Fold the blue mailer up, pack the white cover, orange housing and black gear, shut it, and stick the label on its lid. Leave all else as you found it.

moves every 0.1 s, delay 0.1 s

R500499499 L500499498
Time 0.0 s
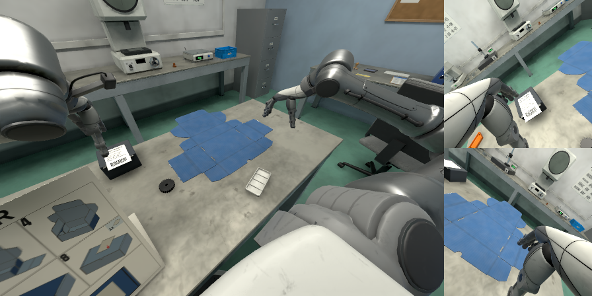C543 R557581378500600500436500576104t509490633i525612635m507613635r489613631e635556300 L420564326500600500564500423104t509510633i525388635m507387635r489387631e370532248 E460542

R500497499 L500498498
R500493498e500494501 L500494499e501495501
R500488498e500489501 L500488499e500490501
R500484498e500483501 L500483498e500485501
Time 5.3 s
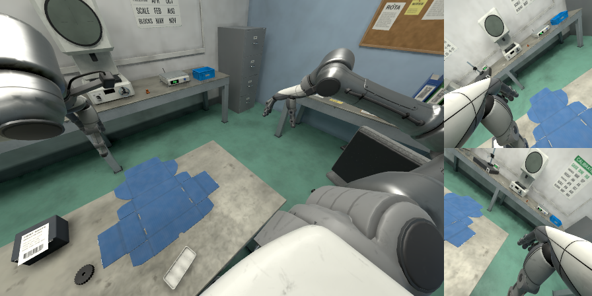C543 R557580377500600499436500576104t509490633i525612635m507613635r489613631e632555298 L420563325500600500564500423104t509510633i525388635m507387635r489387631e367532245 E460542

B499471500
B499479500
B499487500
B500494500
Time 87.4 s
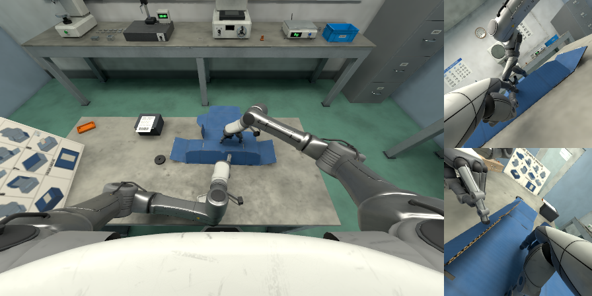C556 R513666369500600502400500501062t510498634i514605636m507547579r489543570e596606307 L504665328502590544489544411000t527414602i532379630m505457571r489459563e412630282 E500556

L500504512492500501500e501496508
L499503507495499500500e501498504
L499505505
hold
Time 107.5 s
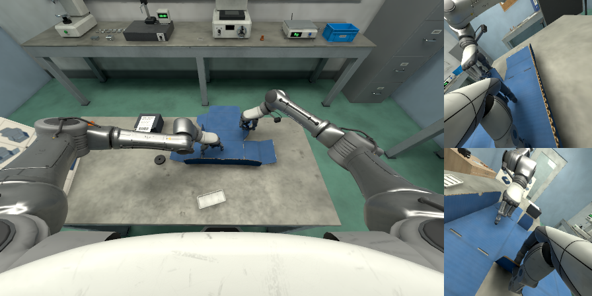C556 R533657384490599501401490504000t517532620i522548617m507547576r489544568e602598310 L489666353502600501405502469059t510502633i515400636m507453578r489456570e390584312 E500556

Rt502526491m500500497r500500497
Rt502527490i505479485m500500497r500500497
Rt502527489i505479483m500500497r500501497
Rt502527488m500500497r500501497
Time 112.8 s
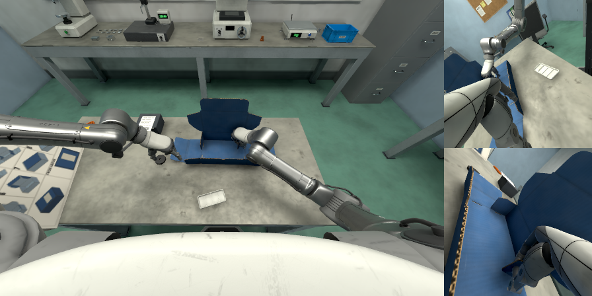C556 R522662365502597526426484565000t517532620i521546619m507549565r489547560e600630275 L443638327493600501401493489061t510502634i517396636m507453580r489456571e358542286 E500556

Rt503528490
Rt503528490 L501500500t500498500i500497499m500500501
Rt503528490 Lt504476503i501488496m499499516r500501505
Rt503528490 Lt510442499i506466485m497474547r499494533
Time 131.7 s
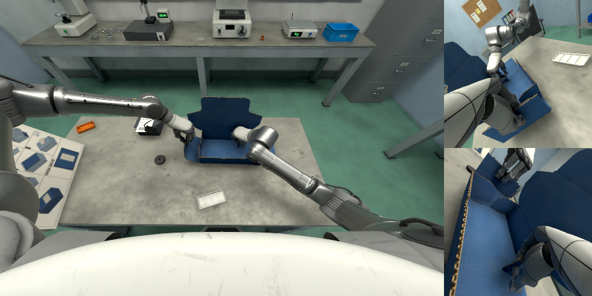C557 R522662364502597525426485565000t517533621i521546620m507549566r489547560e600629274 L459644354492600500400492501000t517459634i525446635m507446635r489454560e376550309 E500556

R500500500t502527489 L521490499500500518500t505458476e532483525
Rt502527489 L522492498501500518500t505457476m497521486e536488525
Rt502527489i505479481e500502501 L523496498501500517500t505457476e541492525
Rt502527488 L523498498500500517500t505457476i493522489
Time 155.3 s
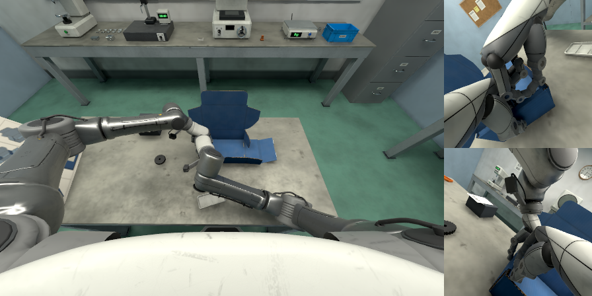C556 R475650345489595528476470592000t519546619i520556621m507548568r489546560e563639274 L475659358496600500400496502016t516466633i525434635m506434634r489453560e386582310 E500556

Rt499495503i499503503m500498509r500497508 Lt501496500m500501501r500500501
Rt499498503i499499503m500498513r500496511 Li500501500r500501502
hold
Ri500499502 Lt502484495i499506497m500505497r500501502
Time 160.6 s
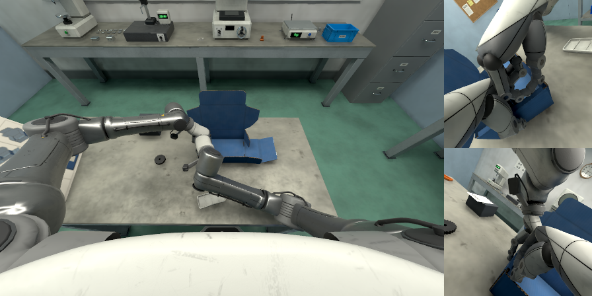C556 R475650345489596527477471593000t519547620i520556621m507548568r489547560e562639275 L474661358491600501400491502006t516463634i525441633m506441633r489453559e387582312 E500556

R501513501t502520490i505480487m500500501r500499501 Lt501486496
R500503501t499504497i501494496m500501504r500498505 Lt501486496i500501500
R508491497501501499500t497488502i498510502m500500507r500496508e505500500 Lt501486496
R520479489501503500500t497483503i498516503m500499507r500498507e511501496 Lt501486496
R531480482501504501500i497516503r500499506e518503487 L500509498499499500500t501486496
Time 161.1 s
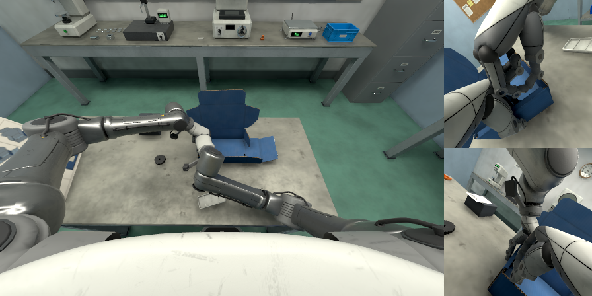C556 R478647343490596527478472593000t518542620i519559622m507549573r489544566e563639274 L475660358491600502400491502006t516463634i525441634m506442633r489454558e388582311 E500556

R537492479500505501500i498512501m499500502r500500504e523506478 L500508498t501487496
R530510483499505501500i500503500m499499505e522506476 Lt501487496
R514526492i500499500 Lt501486496
R504525500 Lt501486496
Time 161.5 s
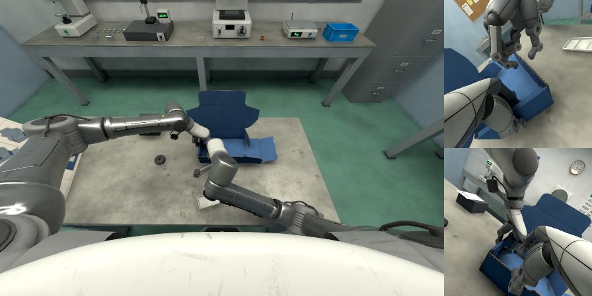C556 R489646336490596528485471595015t516530623i518574624m506547578r489543571e570641266 L474661358491600502400490502006t516463634i525441634m506441633r489453558e387582311 E500556

R501513506 Lt501486496
R501503508 Lt501487496
R501500507 Lt501487496
R502500505 Lt501487496
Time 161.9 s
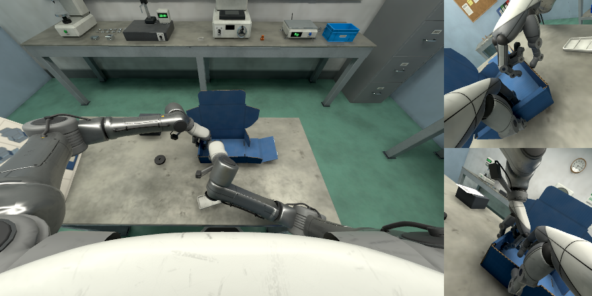C556 R490651339490596527485471595014t516529623i518572624m506546580r489543571e572641264 L475661358491600502400491502006t516463634i525441634m506441633r489453558e388582311 E500556

R501500504 Lt501487496
R501500503t500502499 Lt501487496
R501500502 Lt501487496
Rt501503499 Lt501487496
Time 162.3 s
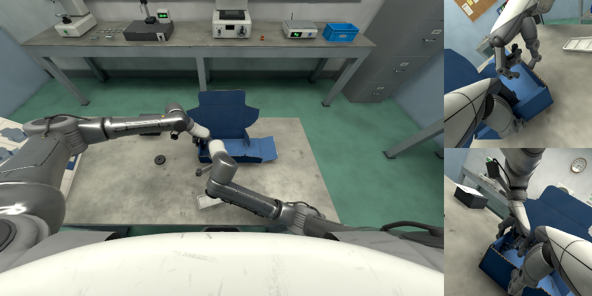C556 R490651340490596527485472595015t516528623i518572624m506546580r489543571e572641265 L475661358491600502400491502006t516463634i525441634m506441633r489453558e388582311 E500556

Lt501487496
Rt501504499 Lt501487496
Lt501487496
Rt500502499 Lt501487496
R500498498t500501500i501495500 Lt501487496
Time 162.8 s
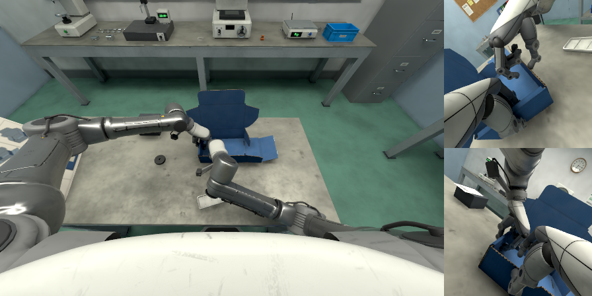C556 R490651340490596527485471595015t516529622i518572624m506546580r489543571e572641265 L475661358491600502400491502006t516463634i525441634m506441633r489454558e388582311 E500556

R500496493t500499500i501494500 Lt501487496
R501487493t500499500i501494499 Lt501487496
R501475496i500494499e495497510 Lt501487496
R491477503500498499500i500494500 Lt501487496
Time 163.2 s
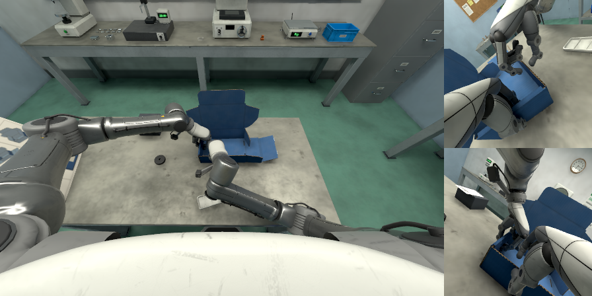C556 R490649338490596527485471595012t516528622i519567624m506546580r489543571e572641265 L475661358491600502400491502006t516463634i525441634m506441633r489454558e388582311 E500556

R477490510500496499500 Lt501487496
R469500514500495499500i501495500 Lt501487496
R468503515501495498500i501494499 Lt501487496
R476508511501496499500i501494499 Lt501487496
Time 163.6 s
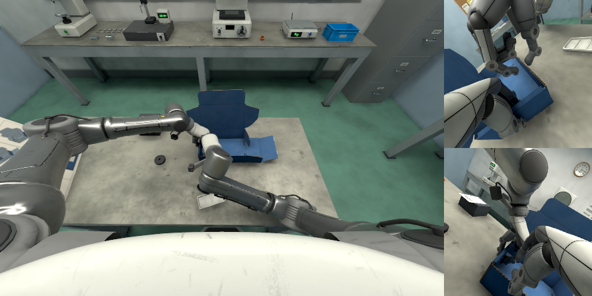C556 R482643342490596527480471594010t516528622i519562624m506546580r489543571e565639272 L475661358491600502400491502006t516463634i525441634m506441633r489454558e388582311 E500556

R489512505i500495500e498498506 Lt501487496
R498515502t501508498i501493496m500502500r500500499 Lt501487496m500501500
R501514502t500501500i500499500m500502501r500500501 Lt501487496
R502513501t501504501i500500501 Lt501487496
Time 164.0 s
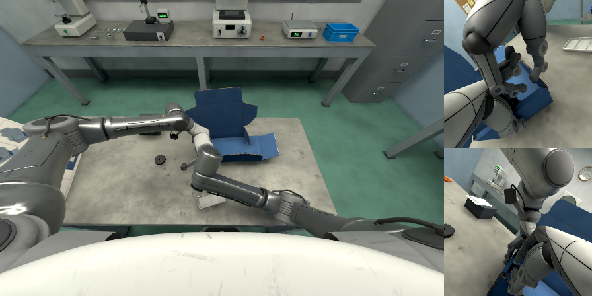C556 R475647345490595528476470592005t516529622i520555623m507546579r489543571e562638275 L475661358491600501400491502006t516463634i525441634m506441633r489454557e388582311 E500556

R503512501t500503501m500501502r500500501 Lt501487496
R503513501 Lt501487496
R503516502t501503501 Lt501487496
R503517502t500502501 Lt501487496
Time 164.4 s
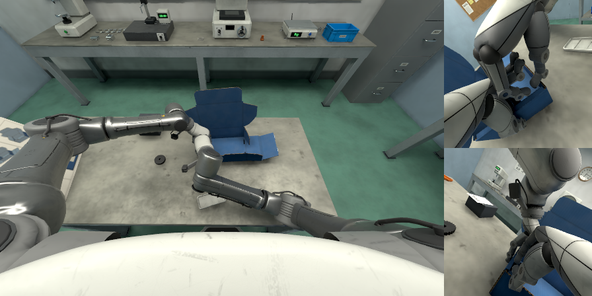C556 R475649345490595529476470592000t517536621i520556624m507547579r489543571e562638274 L474661358490600501400490502006t516463634i525441634m506441633r489454558e388582312 E500556

R502519502499500500500t500501502 Lt501487496
Lt501487496
Rt500500502 Lt501487496
R501518504t500500503 Lt501487496
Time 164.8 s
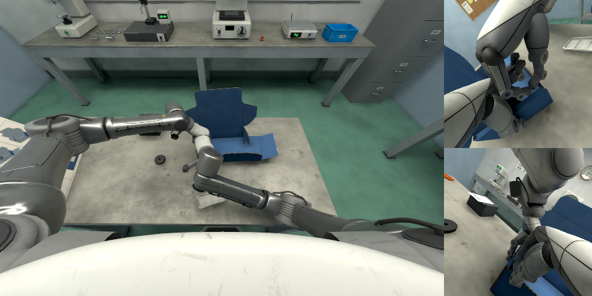C556 R475650345490596527475471592000t518541620i520556624m507547580r489543571e562639275 L474661359490599501401490502006t516463634i525441634m506441633r489453558e388582312 E500556

Lt501487496
Lt501487496
Rt500500502 Lt501487496
R501518504t500501502i500499499 Lt501487496
R501513505498501500500 L500505498t501487496m500501499
R500505506495501500500 L500503498499500500500t501487496
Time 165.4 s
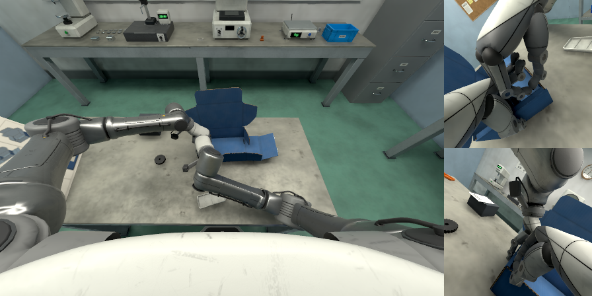C556 R475650345490596526475472593000t518542620i520556624m507547580r489543571e562638275 L474661359490599501401490502006t516463634i525441634m506441633r489453558e388582312 E500556

R499498506495501500500t500502502 L501502498499500501500t501487496
R500492504t500504501 L502500497500500501500t501487496
R501490501t500503499i501496498r500501501 L502499495501500501500t501488496
R501492500500499501500t501515493i503485491m500501499r500501499 L502500494t501489496
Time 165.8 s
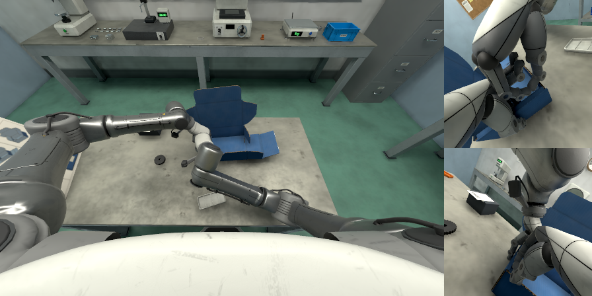C557 R475648344491597521477478595000t518543623i520556624m507546579r489542570e560638275 L475660357489599499401489501006t517462634i525439634m506440633r489453559e389581311 E500556

Rt503525486i506476482m500500497r500500497 Lt501489497m500503499
Rt504530483i507473477m500500496r500500497 Lt501489497i499504498
Rt504528485i506476480m500500497r500500497 Lt501489497i499505498
Rt503526487i505477482m500500497r500500497 Lt501489497m500501500
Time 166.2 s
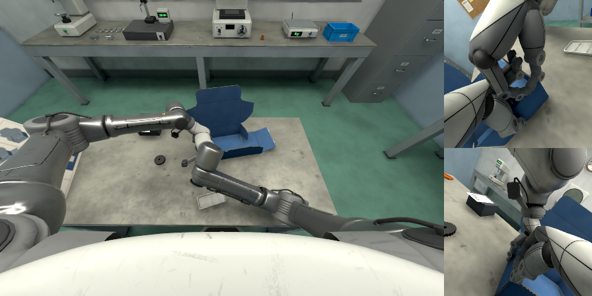C557 R475647344490597521476477595000t519544621i520553623m507546575r490542567e560638275 L475660357489599498401489501006t517461634i525438635m506441633r489453559e389581311 E500556

Rt503525487i505479483m500500497r500501497 Lt501489497
Rt503524488i505479484 Lt501489496m500501499
Rt503524488m500501498r500501498 Lt501490496
Rt503525487i505479483r500501499 L501502498502500501500t501490496
Rt503525488m500501499r500501499 Lt501490497
Rt503525487m500502499r500502499 Lt501490497
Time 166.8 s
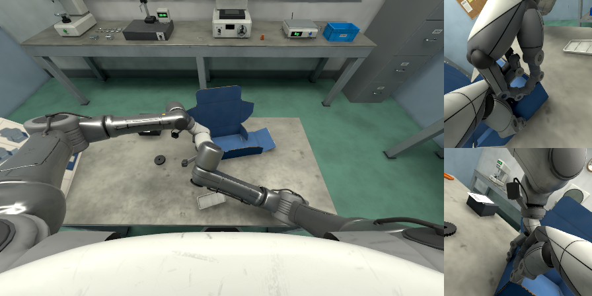C557 R475647344490597521476477594000t519544621i520553623m507546571r490544563e560638275 L475660357489599499401489502006t517462633i525438635m506441633r489453559e389581311 E500556

Rt503525487 Lt501490497
Rt503525488m500501499 Lt501489497m500501500
Rt503526487i505478483 Lt501490497
Rt503525487 Lt501490497
Rt503523489i505480485 Lt501490497i499506498
Rt503523489 Lt501490497
Rt503524489 Lt501490497
Rt503523489 Lt501490497
Rt502521490i504482487m500500501 Lt501490497
Rt502521490i504483487 Lt501490497
Rt502521490i504482487r500500501 Lt501490497
Rt502522490i504481486 Lt501490497
Rt502522490 Lt501490497
Rt502521490i504482487 Lt501490497
Rt502520490i504483487 Lt501490497
Rt502521490m500500501 Lt500490497
Rt502522490i504482486 Lt500490497
Rt503523489i505481485 Lt500490497
Rt502522490i504481486 Lt500490497
Rt502522490 Lt500490497
Rt502522490i504482486 Lt500490497
Rt502520490i504483487 Lt500490497
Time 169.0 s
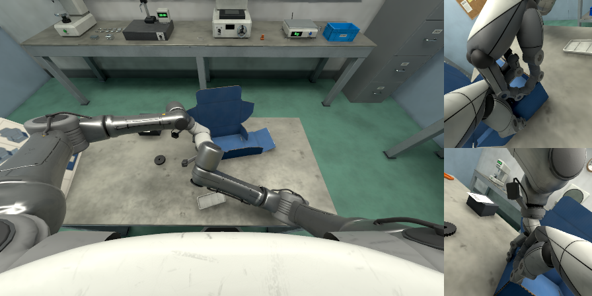C557 R475647344490597521476477594000t519544622i520553624m507548570r489546563e560638275 L475660357489599499401489502006t517462634i524438635m507441633r489453559e389581311 E500556

Rt502520490 Lt500490497
Rt502522490i504481486 Lt500490497
Rt503524488i505480484 Lt500490497
Rt502522490i504481486 Lt500490497
Rt502521490i504482486 Lt500490497
Rt502521490 Lt500490497
Rt502521490 Lt500490497
Rt502522490 Lt500490497
Rt502522490 Lt500490497
Rt502522490i504481486 Lt500490497
Rt502522490i504482486 Lt500490497
Rt502521490i504482487 Lt500490497
Rt502521490 Lt500490497
Rt502521490 Lt500490497
Rt502521490i504482486 Lt500490497
Rt502521490 Lt500490497
Rt502522490 Lt500490497
Rt502522490 Lt500490497
Rt502522490i504481486 Lt500490497
Rt502521490i504482487 Lt500490497
Rt502521490 Lt500490497
Rt502521490 Lt500490497
Rt502521490i504482486 Lt500490497
Rt502521490 Lt500490497
Rt502522490 Lt500490497
Rt502522490 Lt500490497
Rt502522490i504481486 Lt500490497
Rt502521490i504482487 Lt500490497i500506497
Rt502521490 Lt500490497
Rt502521490 Lt500490497
Rt502521490i504482486 Lt500490497i499506498
Rt502521490 Lt500490497
Rt502522490 Lt500490497
Rt502522490 Lt500490497
Rt502522490i504481486 Lt500490497
Rt502521490i504482487 Lt500490497
Rt502521490 Lt500490497
Rt502521490 Lt500490497
Rt502521490i504482486 Lt500490497
Rt502521490 Lt500490497
Rt502522490 Lt500490497
Rt502522490 Lt500490497
Rt502522490i504481486 Lt500490497
Rt502521490i504482487 Lt500490497
Rt502521490 Lt500490497
Rt502521490 Lt500490497
Rt502521490i504482486 Lt500490497
Rt502521490 Lt500490497
Rt502522490 Lt500490497
Rt502522490 Lt500490497
Rt502522490i504481486 Lt500490497
Rt502521490i504482487 Lt500490497
Rt502521490 Lt500490497
Rt502521490 Lt500490497
Rt502521490i504482486 Lt500490497
Rt502521490 Lt501490497
Rt502522490 Lt501490497
Rt502522490 Lt501490497
Rt502522490i504481486 Lt501490497
Rt502521490i504482487 Lt501490497
Rt502521490 Lt501490497
Rt502521490
Rt502521490i504482486
Rt502521490
Rt502522490
Rt502522490
Rt502522490i504481486
Rt502521490i504482487
Rt502521490
R501499500500499500500t502521490e504497506
R507499500501497502500t502521490i504482486e516496507
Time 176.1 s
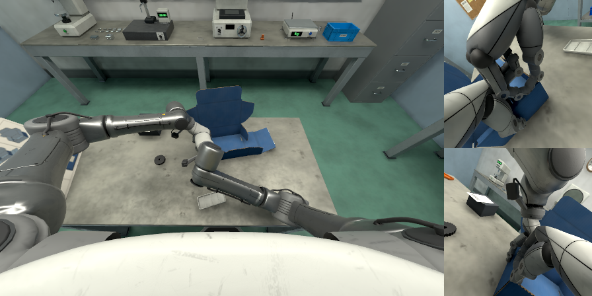C557 R475647344490597521476477594000t519544622i520553624m507548570r489546563e560638275 L475660357489599499401489502006t517462634i525439634m507441633r489453559e389581311 E500556

R511499500501495503500t502522490e525496506
R510501500t503523489i505480485e521496507
R506503500500499501500t503526487i505478483m500501500e513496507
R503506500t503524487i505478483r500500499e508498503
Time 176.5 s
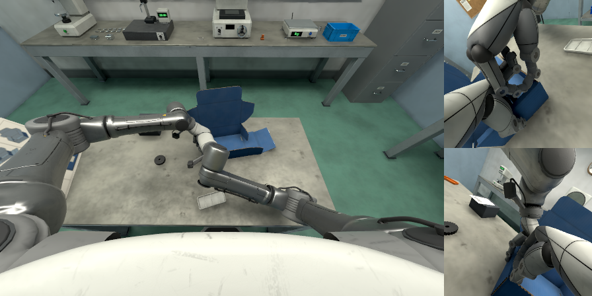C557 R477647344487597522472475593000t519544622i520554623m507548570r489546563e568636277 L475661357488599499401488501006t517462634i525438634m507441633r489453559e389581311 E500556

R502509500t503524488i505479484e505500500 L498500498
R503511500t503524488
R503512500t503527486i506476481m500500499 Lt501489497i499508497m500502499
R503515501t504529484i507474478r499501499
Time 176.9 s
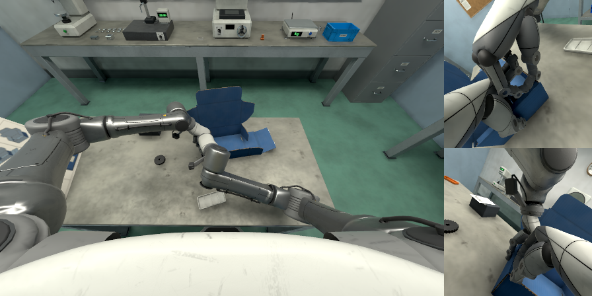C557 R478649344486596523472474592000t519545621i520554623m507548570r490546562e569636278 L475661357487599500401487501006t517462634i525438634m507441633r489453559e389581312 E500556

R503517501t504529484m500500499
R503518501t503529484i506474479
R503519501t503529485i506474480m500501499
Rt503529486
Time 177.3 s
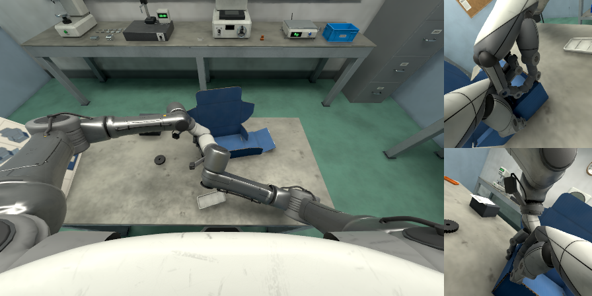C556 R478650345485596523472474592000t519545620i520554622m507548568r489547561e569636278 L475661358488599500401488501006t517462634i525438634m507441633r489453560e389581312 E500556

Rt503529486
Rt503529486
Rt503529486r500500499
Rt503528486
Rt503528486
Rt503528486 Lt501492498i499506498
Rt503529486 Lt500498500i500502500m500501500
Rt503529486 Lt500501500i500499500m500499500
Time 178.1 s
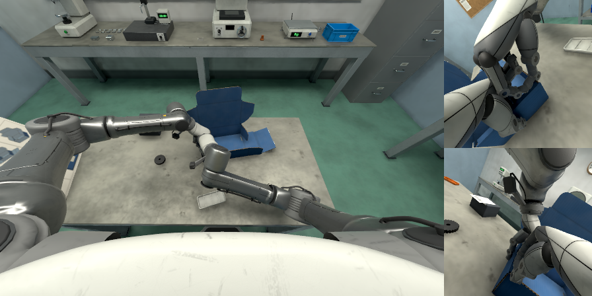C556 R478650345485596522472474592000t519545620i520554622m507549567r489547560e569636278 L475661358488599500401488501006t517462634i525438634m507441633r489453560e389582312 E500556

Rt503529486
Rt503528486 Lt500501500i500499500m500498500
Rt503528486 Li500499500
Rt503528486 Lt500503500i500496500m500496500
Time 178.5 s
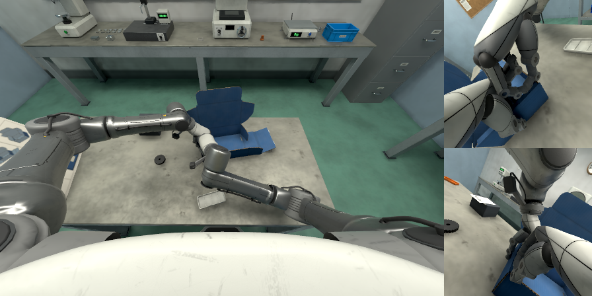C556 R478650345485596522472474592000t519545620i520554622m507549567r489547560e569636279 L475661358488599500401488501009t516464634i526437635m507440633r489453560e389582312 E500556

Rt503528486 Lt499507500i500492500m500491501r500502503
Rt503528486 Lt499508500i500490501m500489502r500502508
Rt503528486 Li500493501m500491502r500502507
Rt503528486 Lm500495501r500501507
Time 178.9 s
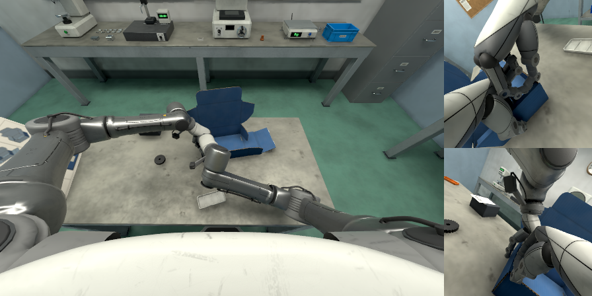C556 R478650345485596523472474592000t519545620i520554622m507549567r489546560e569636279 L475661358488599500401488501023t515470634i526429635m507431634r489455562e389581313 E500556

Rt503528486 Lr500501512
Rt503528486 Lm500499500
Rt503528486 Lr500501510
Rt503528486 Lr500500505
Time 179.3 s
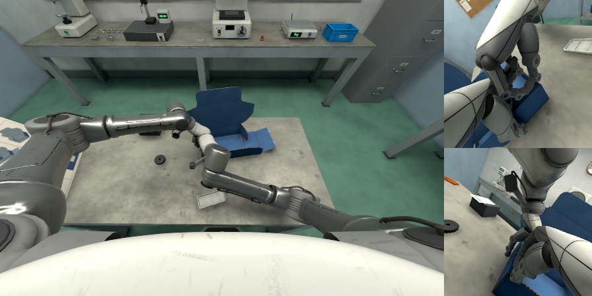C556 R478650346485596523472474592000t519545620i520554622m507549567r489546560e569636279 L475660358488599500401488502030t515472634i526426636m507426635r489456573e389581313 E500556

Rt503528486 Lr500500504
R503515501t503528486 L499498500r500501502e499495501
R503506501t503528486 L499486500
R505495501499500499500t503529485 L498473499r500502499
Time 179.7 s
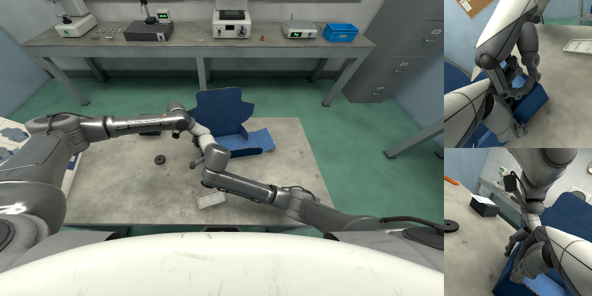C556 R478650345485596522472474593000t519545620i520554622m507549567r489546560e569636279 L475660358488599500401488501030t515472634i526426636m507426635r489457579e389581313 E500556

R515482500499496498500t503529485 L499465499r500500495
R528473498499491496500t503529484e529487517 L500464498r500500494
R541479497498487494500t503529484e545481517 L501464497r500499495
R547488497497485493500t503528484e554477513 L502468498501499500500r500499497
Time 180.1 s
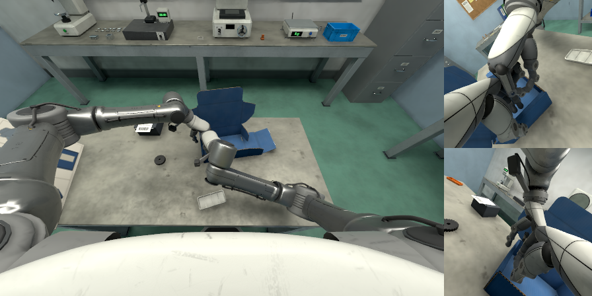C557 R484643344487597520465477591000t519545621i520554623m507549567r489546560e576633281 L475647357488599500401488501030t515472634i525426636m507426635r489457574e386573312 E500556

R549492498496484493500t504528484e557473511 L503481499501493499500
R547493497496483493500t503529484 L505494501501486497500
R546492496496482493500t503529484 L506500501501483497500
R546492496496482493500t503529484 L507499500501482497500
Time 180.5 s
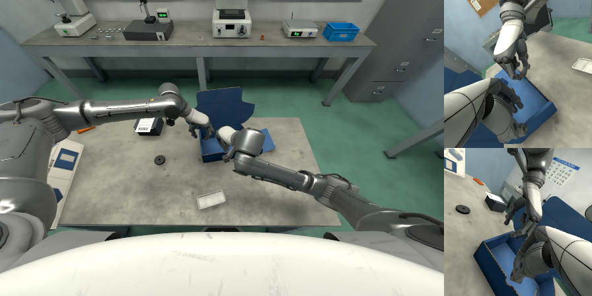C557 R503639343493599514442485580000t519545621i520554623m507549567r489546560e598623285 L476639357489599499401489490030t515472634i526426636m507426635r489456571e383570311 E500556

R545495497496482494500t503528484 L507500500501482497500
R543496498497482496500t503528484 L507500500502482497500
R542497499497482497500t503529484 L506500500502482498500
R540498499497481497500t503529484 L506499500502482498500
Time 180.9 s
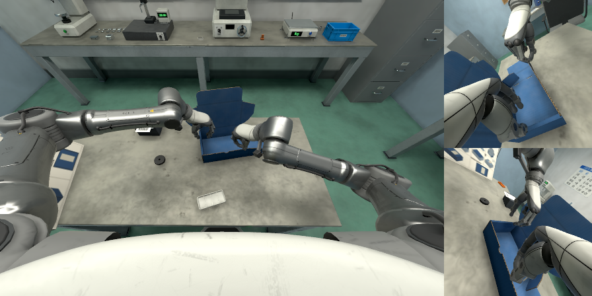C557 R522637342499600509422493562000t519545621i520554623m507549567r489546560e620606285 L479639357494600498407494464030t515472634i526426636m507426635r489456571e382575308 E500556

R540498500496481497500t503529484 L506500501502482497500
R540498500496481497500t503528484 L506500501502482497500
R540497500497482497500t503528484 L506500500501483497500
R540497500497482497500t503528484 L505500500501484498500
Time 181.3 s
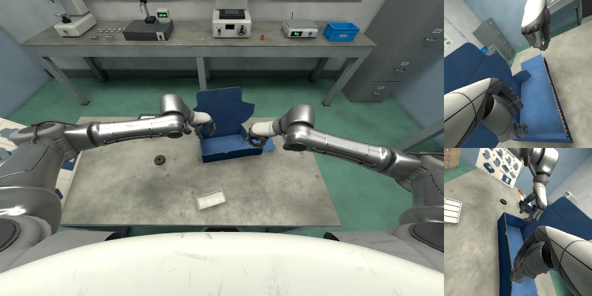C557 R539637342502600505408500538000t519545621i520554623m507549567r489546560e635586284 L482638358498600499420498440030t515472634i526426636m507426635r489456571e383584305 E500556

R540498500497482497500t503529484 L503499499501490499500
R540498500496481497500t503529484
R539497499496481497500t503529484
R535497499497483497500t503528484
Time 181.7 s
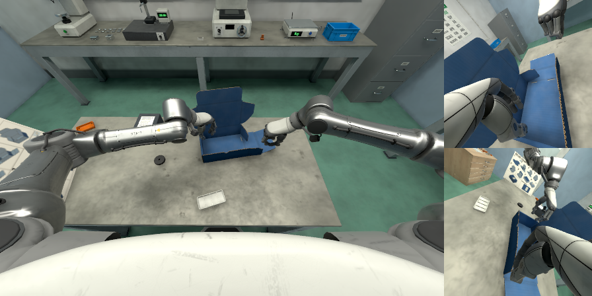C557 R556636342505600503401505512000t519545621i520554623m507549567r489546560e642570282 L483638359500600500430500428030t515472634i526426636m507426635r489456571e384590304 E500556

R521498499498490498500t503528484
Rt503528484
Rt503529484
Rt503529484
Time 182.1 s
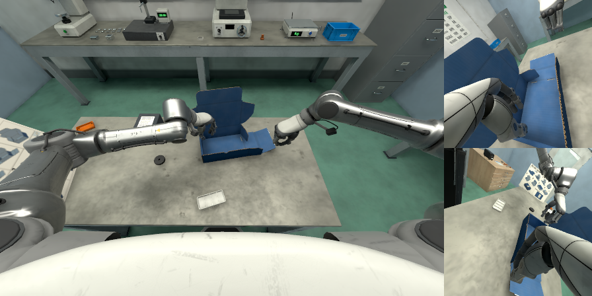C557 R566635342507600502400507496000t519545621i520554623m507549567r489546560e643566281 L483638358500600500430500428030t515472634i526426636m507426635r489456571e384590303 E500556

Rt503529484
Rt503528484
R500499497t503528484 L499500498
Rt503528484
R499499498t503529484
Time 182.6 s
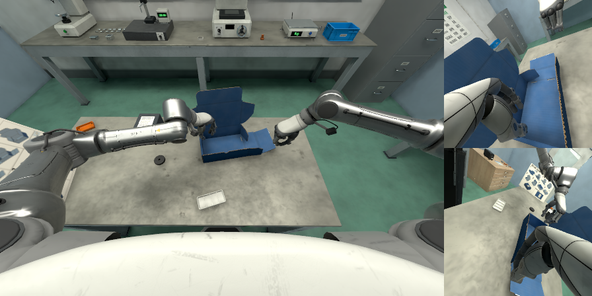C557 R566635342507600501400507496000t519545621i520554623m507549567r489546560e643566281 L483638358500600500430500428030t515472634i526426636m507426635r489456571e384590303 E500556

Rt503529484
Rt503529484
Rt503528484
Rt502524488i505478485m500500501 L499499498
Rt504533488i500500502m500496513r500498505
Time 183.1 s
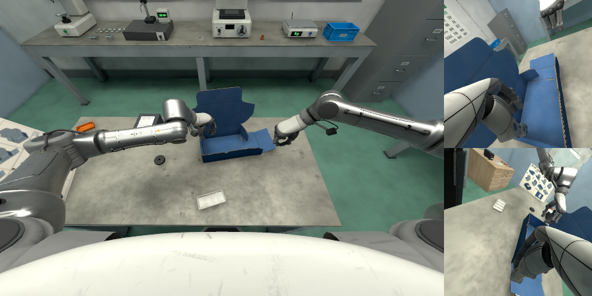C557 R566635342507600501400507496000t519545621i520554623m507549567r489546560e643566281 L483639358500600500430500428030t515472634i526426636m507426635r489456571e384590303 E500556

Rt507545488i498546510m498512551r500496531
Rt510554482i505586492m495564566r497528564
Rt509542481i507579480m497615532r493588556
Rt504517491i509550476m500600498r493609517
